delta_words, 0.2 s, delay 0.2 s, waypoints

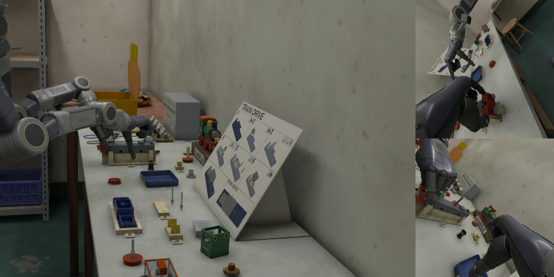R -196 403 1663, 34 87 36, 34 -47 81, 72, tips 15 -12 123, 15 106 124, 6 43 74, -10 40 67, -21 39 60. L -346 446 1799, 30 95 0, -50 16 85, 26, tips 2 -19 123, 18 -74 126, 6 -45 63, -10 -43 56, -22 -42 51. Base. Camera 517, 1 22 98, 100 -5 0

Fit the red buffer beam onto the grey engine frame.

R right 1 close 1t500500500i500500500m500500500r500500500l500500500 L away 2 tipaway 0 open 1t500502500i500498500m500500500r500501500l501501500
